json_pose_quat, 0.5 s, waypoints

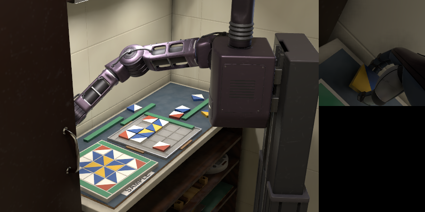R 648 -163 52, 3 -2 -100, 90 -43 3, 43, tips 13 12 105, 20 67 105, 5 67 105, -8 33 50, -18 33 46. Base. Camera 210 1285 933, 4 -90 -43, -100 -5 1
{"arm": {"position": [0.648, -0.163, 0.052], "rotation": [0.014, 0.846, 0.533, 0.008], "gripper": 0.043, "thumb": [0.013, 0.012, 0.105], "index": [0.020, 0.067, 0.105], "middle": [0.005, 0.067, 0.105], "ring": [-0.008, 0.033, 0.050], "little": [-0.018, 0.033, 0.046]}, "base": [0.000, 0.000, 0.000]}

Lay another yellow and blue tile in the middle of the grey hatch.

{"arm": {"position": [0.519, -0.242, 0.064], "rotation": [0.032, 0.852, 0.522, 0.018], "gripper": 0.028, "thumb": [0.014, 0.034, 0.101], "index": [0.019, 0.055, 0.103], "middle": [0.005, 0.056, 0.102], "ring": [-0.008, 0.034, 0.048], "little": [-0.018, 0.033, 0.044]}}
